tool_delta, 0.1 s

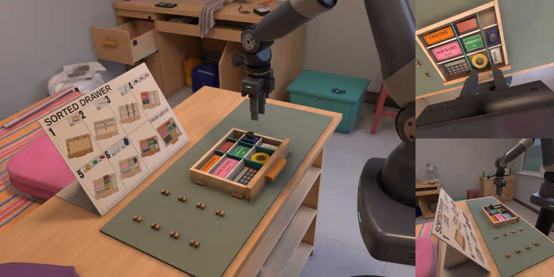R 107 571 1030, 0 100 0, 53 0 85, 32. Base. Camera 741, -4 53 85, 100 7 0

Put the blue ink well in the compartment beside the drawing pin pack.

done
